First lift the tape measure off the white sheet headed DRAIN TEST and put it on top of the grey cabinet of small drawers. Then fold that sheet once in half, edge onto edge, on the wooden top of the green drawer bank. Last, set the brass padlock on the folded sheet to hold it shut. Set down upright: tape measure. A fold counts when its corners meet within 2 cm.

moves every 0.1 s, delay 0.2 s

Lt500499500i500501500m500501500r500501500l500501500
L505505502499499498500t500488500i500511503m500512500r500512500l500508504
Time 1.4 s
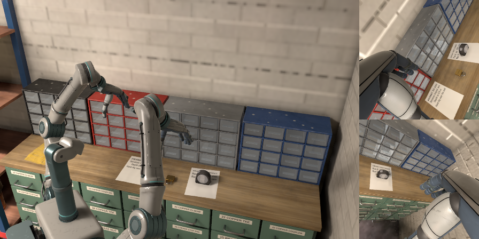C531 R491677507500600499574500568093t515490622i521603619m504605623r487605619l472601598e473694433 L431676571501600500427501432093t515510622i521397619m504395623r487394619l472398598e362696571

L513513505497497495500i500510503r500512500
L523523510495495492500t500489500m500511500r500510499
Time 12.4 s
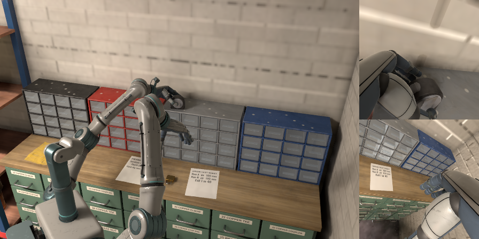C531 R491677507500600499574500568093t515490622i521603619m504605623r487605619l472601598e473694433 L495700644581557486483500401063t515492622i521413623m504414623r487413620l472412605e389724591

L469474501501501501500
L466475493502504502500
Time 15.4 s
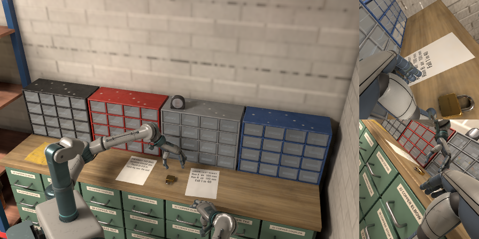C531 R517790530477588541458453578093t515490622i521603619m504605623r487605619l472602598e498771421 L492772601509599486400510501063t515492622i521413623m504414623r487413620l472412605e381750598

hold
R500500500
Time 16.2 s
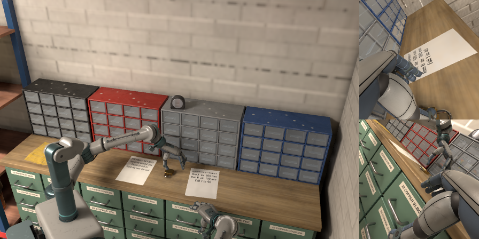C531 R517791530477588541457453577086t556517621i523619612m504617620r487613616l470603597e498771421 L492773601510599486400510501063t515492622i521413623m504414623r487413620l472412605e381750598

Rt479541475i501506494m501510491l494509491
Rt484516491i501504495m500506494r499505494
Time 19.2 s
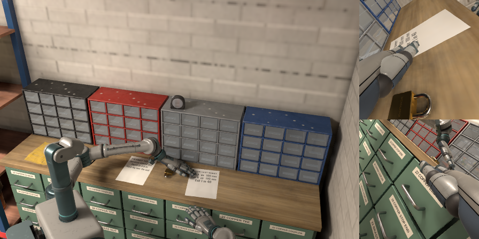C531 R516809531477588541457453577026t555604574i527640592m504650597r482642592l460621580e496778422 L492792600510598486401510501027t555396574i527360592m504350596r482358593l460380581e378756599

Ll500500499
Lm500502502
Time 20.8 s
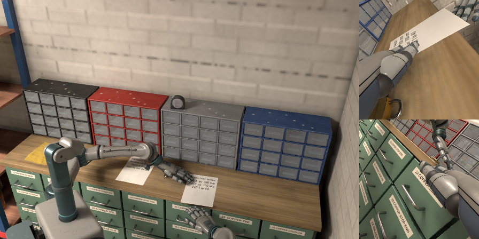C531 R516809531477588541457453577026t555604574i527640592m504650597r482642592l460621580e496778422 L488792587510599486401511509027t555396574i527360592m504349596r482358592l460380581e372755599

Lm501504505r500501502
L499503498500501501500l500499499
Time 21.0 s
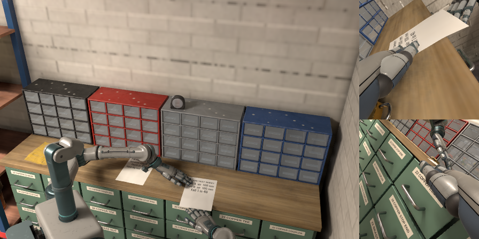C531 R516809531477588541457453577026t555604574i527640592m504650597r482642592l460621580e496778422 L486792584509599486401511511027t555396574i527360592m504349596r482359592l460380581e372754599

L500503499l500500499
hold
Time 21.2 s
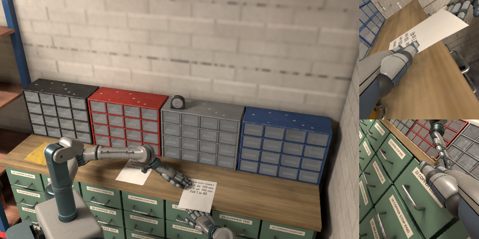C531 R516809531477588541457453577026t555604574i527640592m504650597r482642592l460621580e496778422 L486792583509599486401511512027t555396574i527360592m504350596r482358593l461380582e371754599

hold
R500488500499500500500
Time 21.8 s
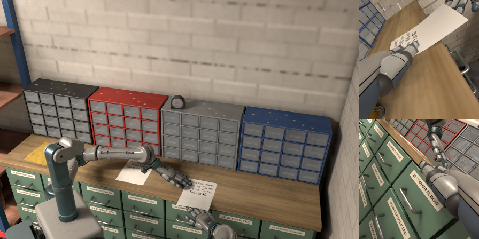C531 R516802530477589539457454578026t555604574i527640592m504650597r482642592l460621580e498773422 L486792582510599486401511512027t555396574i527360592m504350597r482359593l461380581e371754599

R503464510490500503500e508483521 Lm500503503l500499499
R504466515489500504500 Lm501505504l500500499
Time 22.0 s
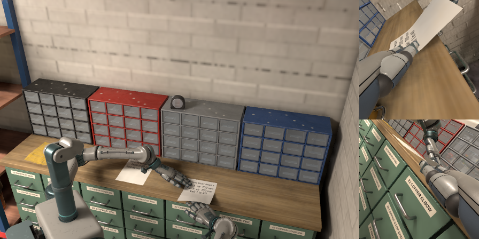C531 R516796531476590536458457580026t555604574i527640592m504650597r482642592l460621580e499771423 L486792582510599486401511512027t555396574i527360592m504350597r483359593l461380582e371754599

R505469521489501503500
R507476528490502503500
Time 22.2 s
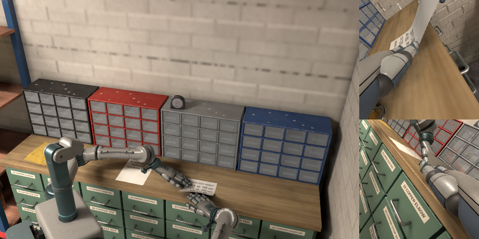C531 R517786533473592528459463584026t555604574i527640592m504650597r482642592l460621580e502765431 L486792582510599486401511512027t555396574i527360592m504350596r483359593l461380581e371754599

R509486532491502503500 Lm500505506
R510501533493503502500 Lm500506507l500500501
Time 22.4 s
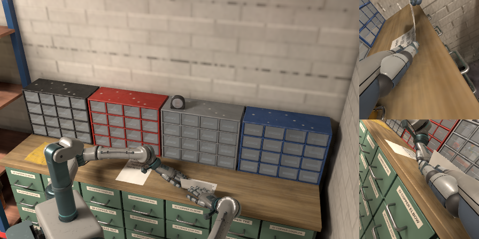C531 R518779538471594520461469587026t555604574i527640592m504650597r482642592l460621580e503760440 L486792582510599486401511512026t555396574i527360592m505351596r483359593l461380581e371754599

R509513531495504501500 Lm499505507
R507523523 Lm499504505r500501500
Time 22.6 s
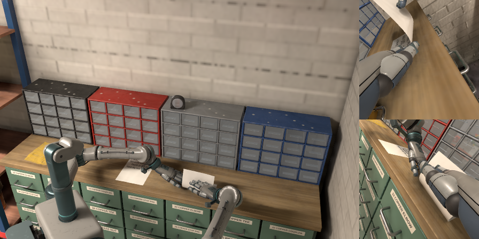C531 R521777545469594514463474589026t555604574i527640592m504650597r482642592l460621580e503757450 L486792582510599486401511512026t555396574i527360592m505351597r483359593l461380581e371754599

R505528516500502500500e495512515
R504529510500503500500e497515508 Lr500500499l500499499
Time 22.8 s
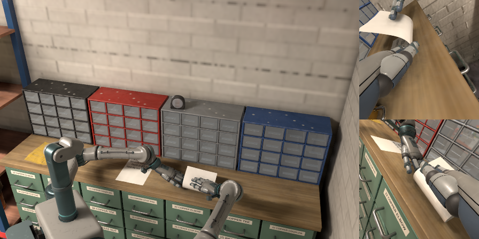C531 R522781551468594512466477591026t555604574i527640592m504650597r482642592l460621580e502757456 L486792582510599486401512512026t555396574i527360592m505351597r483359593l461380581e371754599

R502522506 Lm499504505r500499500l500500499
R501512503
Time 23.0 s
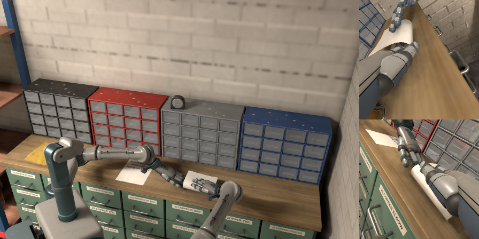C531 R523787554468594512467477591026t555604574i527640592m504650597r482642592l460621580e501760458 L486792582510599486401512512026t555396574i527360592m505350597r483360593l461380582e371754599

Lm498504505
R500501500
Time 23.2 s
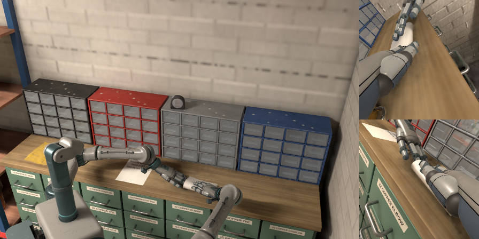C531 R523791555468594512468477592026t555604574i527640592m504650597r482642592l460621580e501761459 L486792582510599486401512512027t555396574i527360592m505350597r483358593l461380581e371754599

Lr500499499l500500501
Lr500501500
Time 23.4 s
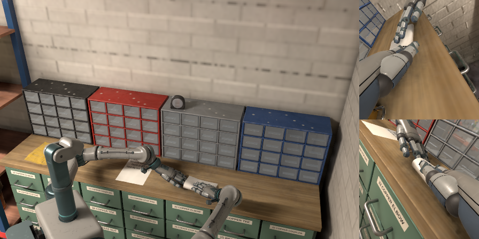C531 R523792555468594513468477592026t555604574i527640592m504650597r482642592l460621580e501761458 L486792582510599486401512512027t555396574i527360592m505350597r483358593l461380581e371754599

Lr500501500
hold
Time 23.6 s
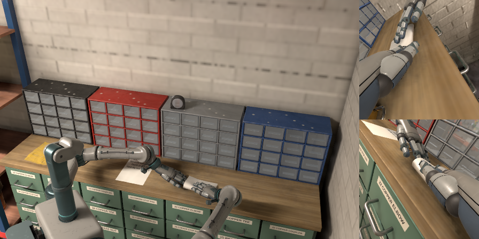C531 R523792555469594513468477592026t555604574i527640592m504650597r482642592l460621580e501761458 L486792582510599486401511512027t555396574i527360592m505350597r483358593l461380581e371754599

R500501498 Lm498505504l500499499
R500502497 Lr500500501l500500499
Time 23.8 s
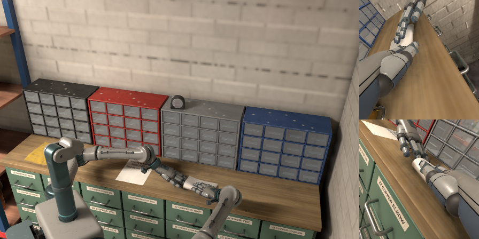C531 R523792555469594513468477592026t555604574i527640592m504650597r482642592l460621580e501761458 L486792582510599486401511512027t555396574i527360592m505350597r483359593l461380582e371754599

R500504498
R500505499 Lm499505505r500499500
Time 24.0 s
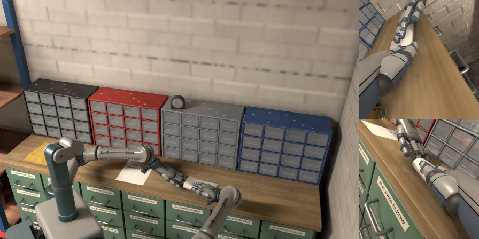C531 R523792554469594513468477592026t555604574i527640592m504650597r482642592l460621580e501762457 L486792582510599486401511513027t555396574i527360592m504350597r483359593l461380581e371754599

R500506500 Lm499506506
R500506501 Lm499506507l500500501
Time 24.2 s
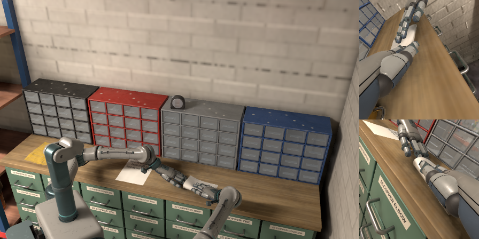C531 R523793554469594513468477592026t555604574i527640592m504650597r482642592l460621580e501762457 L486792582510599486401511513026t555396574i527360592m504351596r482358593l461380581e371754599

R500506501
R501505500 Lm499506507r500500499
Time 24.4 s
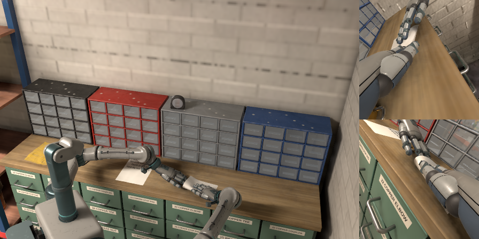C531 R523794554469594513468477592026t555604574i527640592m504650597r482642592l460621580e501763457 L486792582510599486401511512026t555396574i527360592m504351596r482358592l461380581e371754599

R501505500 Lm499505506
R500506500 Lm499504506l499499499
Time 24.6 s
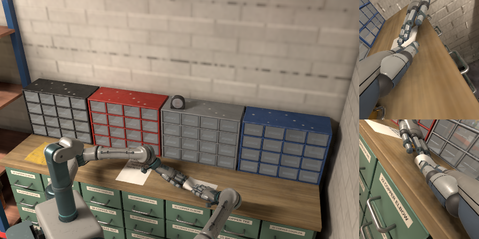C531 R523795554469594513468477592026t555604574i527640592m504650597r482642592l460621580e501763457 L486792582510599486401511512026t555396574i527360592m504351597r482358592l461380582e371754599

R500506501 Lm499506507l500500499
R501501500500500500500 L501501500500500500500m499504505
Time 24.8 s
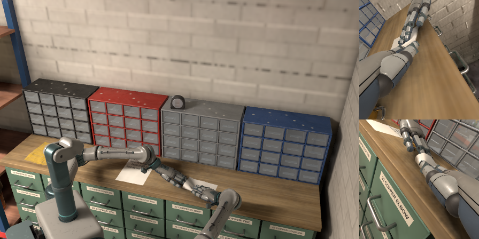C531 R523796554468594513468477592026t555604574i527640592m504650597r483643591l460621580e501763457 L486792582510599486401512512026t555396574i527360592m504351597r482358592l461380582e371754599

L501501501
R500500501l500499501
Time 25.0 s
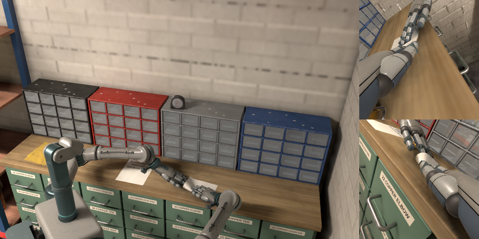C531 R523796554469594514468476592026t555604574i527640592m504650597r483643591l460622579e501764456 L486792582510598486401512512026t555396574i527360592m504351598r482358592l460380581e371754599

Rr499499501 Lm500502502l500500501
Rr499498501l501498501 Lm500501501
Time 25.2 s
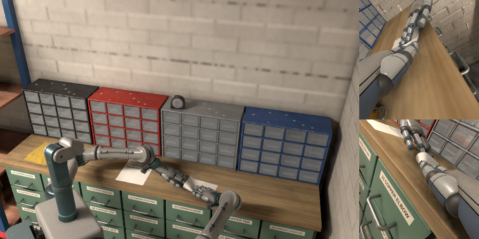C531 R523796554469594514468476592026t555604574i527640592m504650597r483643591l460621580e501764456 L486792582511598486402513513026t555396574i527360592m504352599r482358592l461380581e371754599

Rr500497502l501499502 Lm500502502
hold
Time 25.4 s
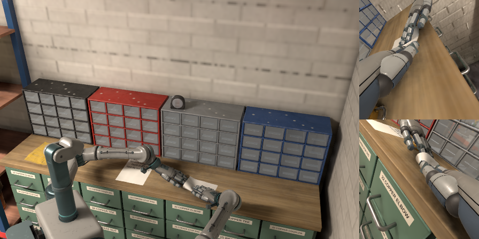C531 R523796554469594514468476592026t555604574i527640592m504650597r482643591l460621580e501763456 L486792582511598486402512512026t555396574i527360592m504351599r482358592l461380581e371754599

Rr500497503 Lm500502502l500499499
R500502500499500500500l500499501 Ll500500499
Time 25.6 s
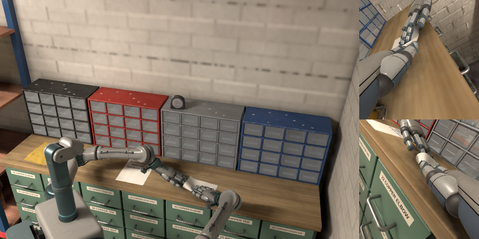C531 R523796554469594514468476592026t555604574i527640592m504650597r482642591l461621581e501763456 L486792582510598486402512512026t555396574i527360592m504351598r482358592l461380582e371754599

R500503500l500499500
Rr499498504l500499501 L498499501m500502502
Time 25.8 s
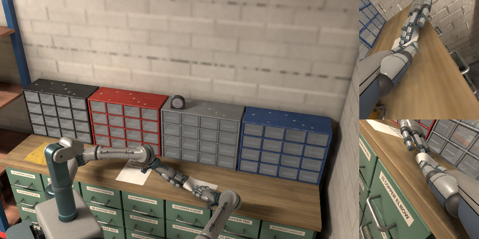C531 R523796554469594514468476592026t555604574i527640592m504650597r483641592l461620581e501763456 L486792582510598486402512512026t555396574i527360592m504351598r482358592l461380581e371754599

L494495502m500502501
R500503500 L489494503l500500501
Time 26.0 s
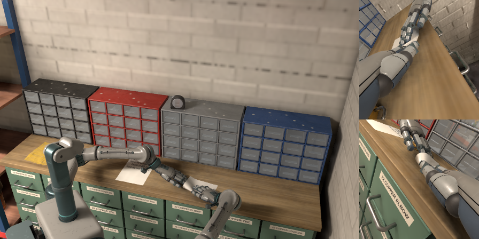C531 R523796554469594514468476592026t555604574i527640592m504650597r483641592l461620581e501763456 L486792582510598486402512512026t555396574i527360592m504351598r482358592l461380581e371754599

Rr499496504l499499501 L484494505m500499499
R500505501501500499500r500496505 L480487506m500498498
